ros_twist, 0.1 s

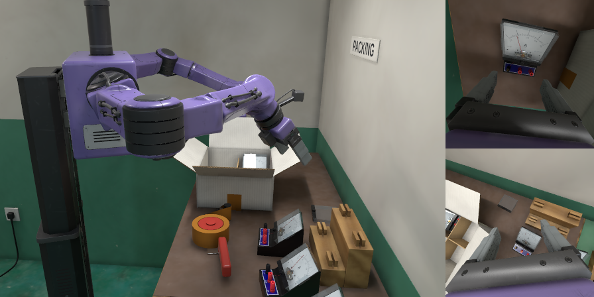R 508 -289 279, 61 13 -78, 20 -98 0, 82. L 596 348 116, 4 -1 -100, -40 -92 0, 87. Base. Camera 63 -1099 601, 28 90 -32, 96 -29 1

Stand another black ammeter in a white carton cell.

right_twist: {linear: {x: 0.000, y: 0.000, z: 0.000}, angular: {x: 0.00, y: 0.00, z: 0.00}}
right_gripper: {position: 0.082}
left_twist: {linear: {x: -0.007, y: 0.000, z: -0.155}, angular: {x: 0.00, y: 0.00, z: 0.00}}
left_gripper: {position: 0.087}
cmd_vel: {linear: {x: 0.000, y: 0.000}, angular: {z: 0.00}}
